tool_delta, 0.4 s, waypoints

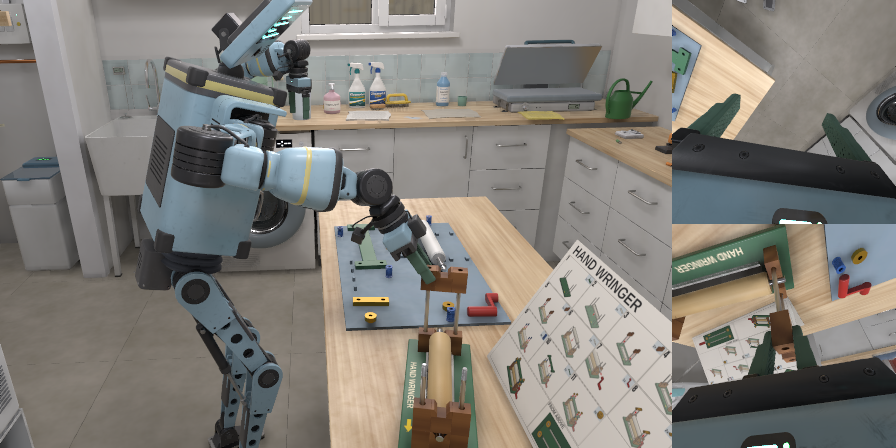R 174 494 935, 56 82 -10, 18 0 98, 23. L -134 354 1886, 0 100 0, -45 0 89, 110. Base. Camera 689, -1 38 92, 100 1 0

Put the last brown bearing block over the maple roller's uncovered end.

R523500533500500500477 L500500500 B500500500
